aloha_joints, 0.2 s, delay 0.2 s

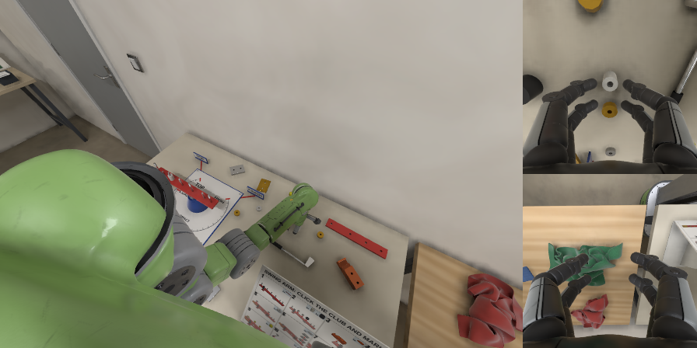R joints 85 -37 91 57 121 146 -54, 112 -550 242, 0 0 -100, 0 100 0, 60, tips 18 -38 146, 18 38 146, -18 38 146, -18 -38 146. L joints -16 -7 45 49 33 -104 48, 476 84 32, 0 0 -100, -100 2 0, 36, tips 18 26 147, 18 -26 147, -18 -26 146, -18 26 147. Torso joints 831. Base. Camera 96 37 870, 52 31 -79, 51 -86 0
[-0.278, -0.128, 0.785, 0.850, 0.574, -1.824, 0.832, 0.28, 0.018, 0.026, 0.147, 0.018, -0.026, 0.147, -0.018, -0.026, 0.146, -0.018, 0.026, 0.147, 1.484, -0.648, 1.596, 1.003, 2.120, 2.547, -0.934, 0.47, 0.018, -0.038, 0.146, 0.018, 0.038, 0.146, -0.018, 0.038, 0.146, -0.018, -0.038, 0.146, 0.831, 0.000, 0.000, 0.000]

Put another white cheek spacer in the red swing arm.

[-0.278, -0.120, 0.766, 0.845, 0.561, -1.797, 0.819, 0.28, 0.018, 0.025, 0.147, 0.018, -0.026, 0.147, -0.018, -0.026, 0.146, -0.018, 0.025, 0.147, 1.484, -0.648, 1.595, 1.003, 2.120, 2.547, -0.935, 0.48, 0.018, -0.038, 0.146, 0.018, 0.038, 0.146, -0.018, 0.038, 0.146, -0.018, -0.038, 0.146, 0.831, 0.000, 0.000, 0.000]
